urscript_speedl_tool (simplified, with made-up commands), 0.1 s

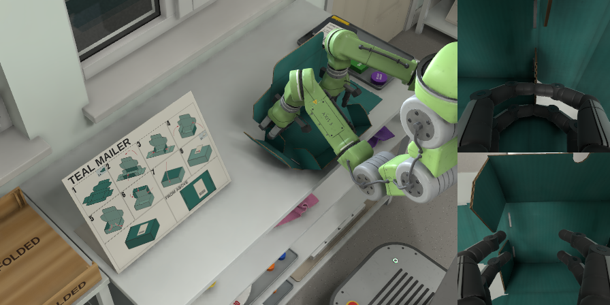R 303 1294 1279, -1 100 0, -70 0 -71, 78, tips 19 -49 146, 18 45 146, -18 45 146, -18 -45 146. L 127 1298 1198, -25 94 24, -71 0 -71, 0, tips 18 6 126, 18 -6 128, -18 -6 131, -18 5 131. Base. Camera 1370, 0 76 65, 100 0 0

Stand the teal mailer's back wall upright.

right: speedl(in_tool([0.120, -0.136, -0.091, 0.00, 0.00, 0.00]), a=5)
right: rq_move(113)
right: set_thumb([0.000, 0.016, 0.000])
right: set_index([0.000, -0.024, -0.034])
right: set_middle([0.000, -0.023, -0.034])
right: set_ring([0.000, 0.024, -0.034])
left: speedl(in_tool([0.000, 0.000, 0.000, 0.00, 0.00, 0.00]), a=5)
left: rq_move(255)
left: set_thumb([0.000, 0.000, 0.000])
left: set_index([0.000, 0.000, 0.000])
left: set_middle([0.000, 0.000, 0.000])
left: set_ring([0.000, 0.000, 0.000])
set_base([0.000, 0.000, 0.00])
